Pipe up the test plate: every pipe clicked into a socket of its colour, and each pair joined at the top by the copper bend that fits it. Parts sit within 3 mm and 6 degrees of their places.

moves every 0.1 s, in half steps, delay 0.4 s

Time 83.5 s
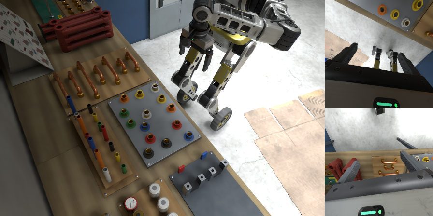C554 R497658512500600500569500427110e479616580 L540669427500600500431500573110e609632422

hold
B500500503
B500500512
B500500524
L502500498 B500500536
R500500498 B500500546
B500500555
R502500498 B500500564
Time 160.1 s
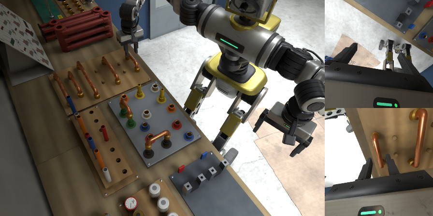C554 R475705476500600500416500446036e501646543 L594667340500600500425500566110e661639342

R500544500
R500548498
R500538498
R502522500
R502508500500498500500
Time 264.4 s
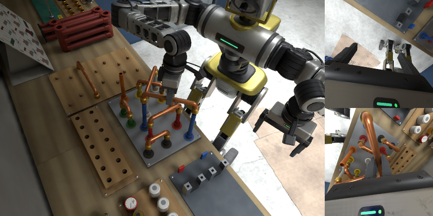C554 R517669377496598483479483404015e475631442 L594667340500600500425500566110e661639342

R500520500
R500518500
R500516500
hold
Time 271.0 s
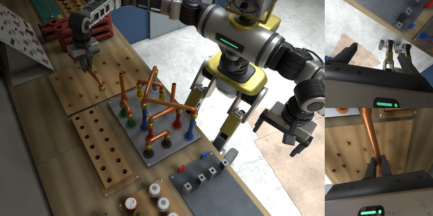C554 R434691433494600494427491433015e468646502 L594667340500600500425500566110e661639342

R597452463500474498500e496476471
R600458469500472498500
R601462473500472498500
R604468480500472500500
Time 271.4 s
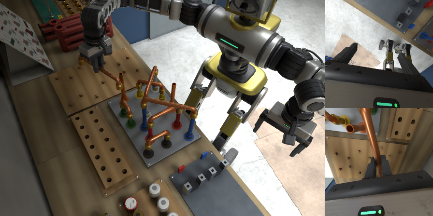C554 R454677420494600493444491418015e465642493 L594667340500600500425500566110e661639342

R606472484500474500500
R603482488500476498500
R591492490500478498500
R564506494500484498500
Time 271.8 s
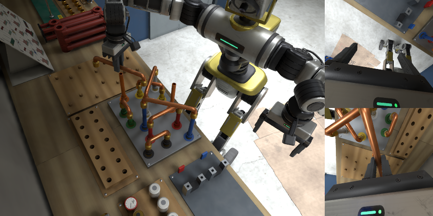C554 R475669414496600492462491408015e465637486 L594667340500600500425500566110e661639342

R537514498500490500500
R514512498
hold
R500500500
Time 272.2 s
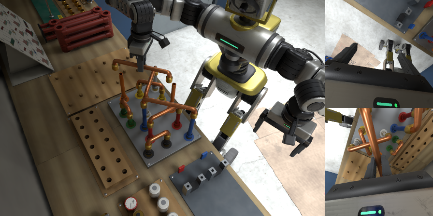C554 R494667412498600492477491403015e465635478 L594667340500600500425500566110e661639342

hold
R500500500
R500508500e499498508
R500516500
R500520500
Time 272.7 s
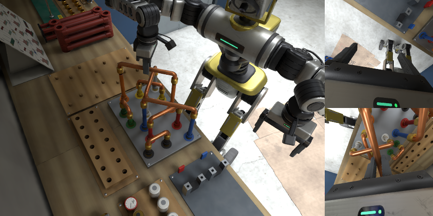C554 R496669412498600492479491403015e465635477 L594667340500600500425500566110e661639342

R500520500
R500518500
R500518500
R500518500
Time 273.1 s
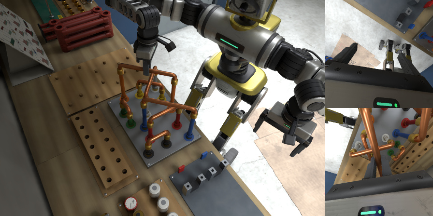C554 R496671412498600492479491403015e465635478 L594667340500600500425500566110e661639342

R500516500
R500510500
R500510500500500500500
hold
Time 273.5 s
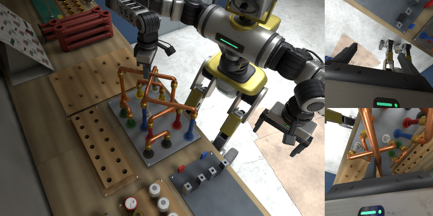C554 R496676412498600492479491403015e464638479 L594667340500600500425500566110e661639342

hold
R500506500500500500521
R500502500
R500498500
R500488500
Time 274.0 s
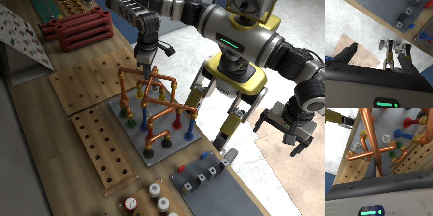C554 R496676412498600491479491403014e464638479 L594667340500600500425500566110e661639342

R500468500
R498446502
R486436512
R470438526500500500540
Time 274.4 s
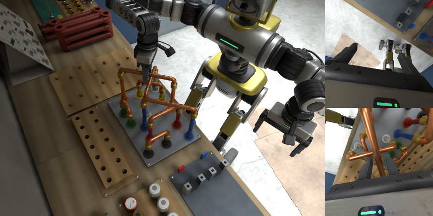C554 R496676412498600491479491403035e464638479 L594667340500600500425500566110e661639342

R448448545500500498540
R430462560500500500526
R420476568e510508580
R418484570
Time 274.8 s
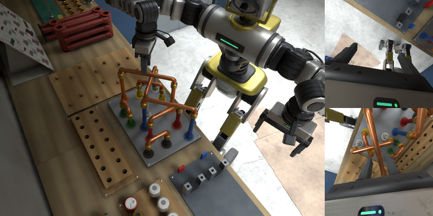C554 R493663415498600491479491403054e465634481 L594667340500600500425500566110e661639342

R422490569502500500500
R427494565
R439496551
R456498538
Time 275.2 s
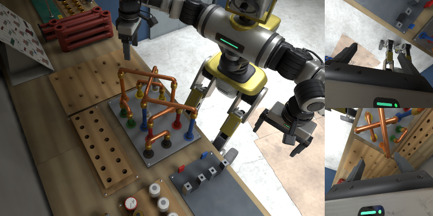C554 R477657428498600491479490403080e467636497 L594666340500600500425500566110e661639342

R472500524
R483500516
R493500507
hold
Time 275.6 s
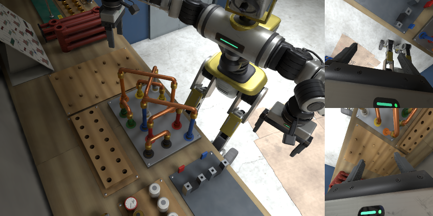C554 R465656439498600491479491403080e469638505 L594667340500600500425500566110e661639342

hold
hold
hold
hold
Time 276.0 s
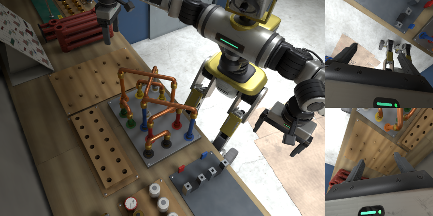C554 R462656442498600492479491403080e470639508 L594667340500600500425500566110e661639342

hold
hold
hold
hold
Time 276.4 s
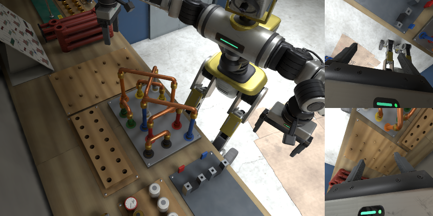C554 R462656442498600492479491403080e470639507 L594667340500600500425500566110e661639342

hold
hold
hold
hold
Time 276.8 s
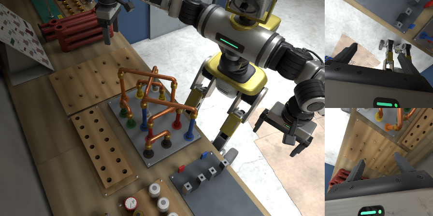C554 R462656442498600492479491403080e470639507 L594667340500600500425500566110e661639342

done
